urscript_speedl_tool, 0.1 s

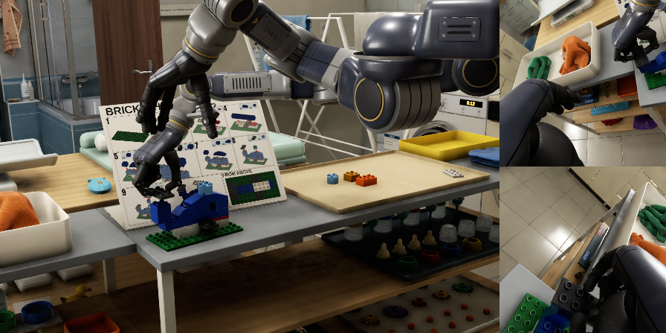R -199 378 1247, 2 100 2, -80 3 -60, 16, tips 17 25 107, 17 67 108, 6 45 63, -10 43 56, -22 42 50. L -114 196 1020, 0 100 0, 82 0 -58, 96, tips 15 12 123, 21 -106 124, 4 -106 125, -13 -107 122, -28 -104 102. Base. Camera 487, -1 25 97, 100 3 0

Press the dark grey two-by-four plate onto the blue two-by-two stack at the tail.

speedl(in_tool([0.003, -0.005, 0.000, 0.00, 0.00, 0.00]), a=5) # right
rq_move(253) # right
set_thumb([0.000, 0.000, 0.000]) # right
set_index([0.000, 0.000, 0.000]) # right
set_middle([0.000, 0.000, 0.000]) # right
set_ring([0.000, 0.000, 0.000]) # right
set_little([0.000, 0.000, 0.000]) # right
speedl(in_tool([0.000, 0.000, 0.000, 0.00, 0.00, 0.00]), a=5) # left
rq_move(0) # left
set_thumb([0.000, 0.000, 0.000]) # left
set_index([0.000, 0.000, 0.000]) # left
set_middle([0.000, 0.000, 0.000]) # left
set_ring([0.000, 0.000, 0.000]) # left
set_little([0.000, 0.000, 0.000]) # left
set_base([0.000, 0.000, 0.00])
